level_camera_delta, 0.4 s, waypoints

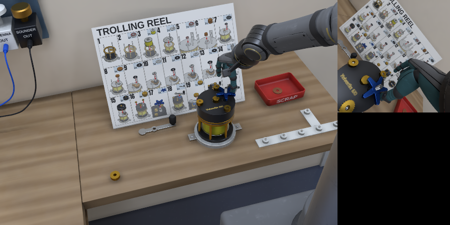R 118 683 796, 0 100 0, -40 0 92, 43, tips 13 3 105, 12 81 106, 5 36 62. Base. Camera 1658, -4 70 71, 100 6 0

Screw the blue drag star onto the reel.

R501500496500500500507t501493499i500500500m500500499 B500500500
